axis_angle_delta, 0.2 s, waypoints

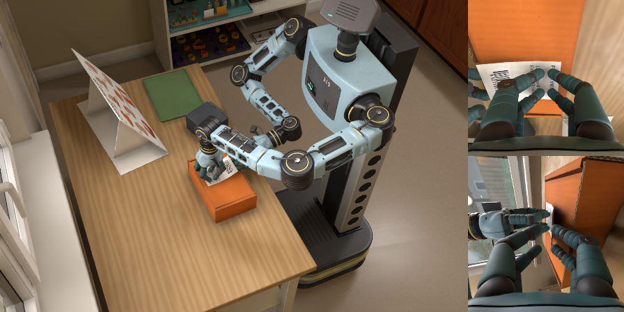R 412 7 108, 96 7 -26, -26 -2 -97, 13, tips 19 -15 131, 19 15 131, -19 15 131, -19 -15 131. L 509 13 90, 1 0 -100, 100 7 1, 4, tips 18 10 131, 19 -10 131, -19 -10 131, -19 10 131. Base. Camera 868 1011 1477, -26 -58 -77, -92 39 1

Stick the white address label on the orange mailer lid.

right position: -0.2 -0.1 0.0; gripper: 1.4; thumb: 0.0 0.0 0.0; index: 0.0 0.0 -0.1; middle: 0.0 0.0 0.0; ring: 0.0 -0.1 0.0
left position: 0.1 0.0 -0.5; rotation: -0.29 0.25 -0.93 0.9; gripper: 0.9; thumb: -0.1 0.5 0.2; index: 0.0 0.0 0.0; middle: 0.0 -0.1 0.0; ring: 0.0 0.3 0.1
base: 0.0 0.0 0.0
